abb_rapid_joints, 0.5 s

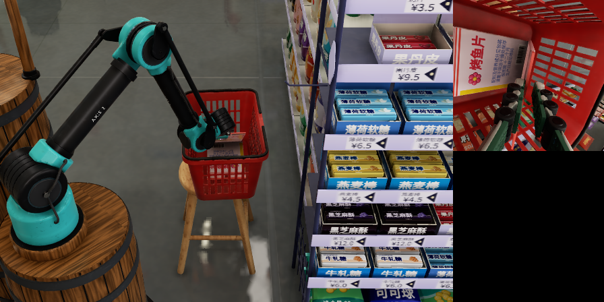R joints -86 56 158 39 65 28, 112 692 642, -54 46 -71, -53 46 71, 12. Camera 1248 -364 1826, -56 54 -63, 70 72 -1
MoveAbsJ [-86.5,55.8,158.3,38.6,64.6,28.3], vmax, fine, tool0;
g_MoveTo 12.3;

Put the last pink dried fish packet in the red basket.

MoveAbsJ [-86.9,56.4,158.5,35.9,65.1,29.6], vmax, fine, tool0;
g_MoveTo 21.0;
